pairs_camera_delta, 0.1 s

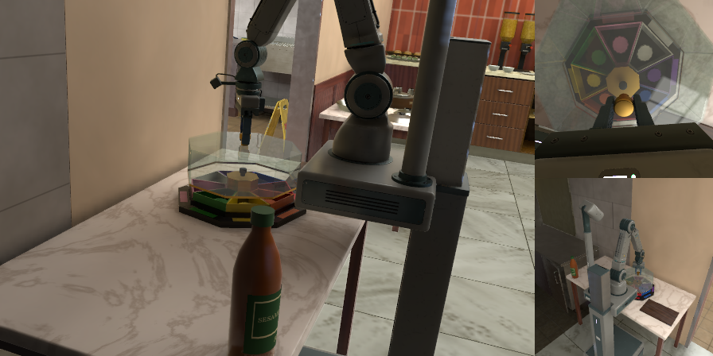R -61 -108 1454, -8 95 31, -17 -32 93, 30. Base. Camera 541, 8 -95 -31

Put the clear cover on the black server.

position x=+1 y=+1 z=+0 grip=-5 | base forward=+0 left=+0 turn_left=+0.0
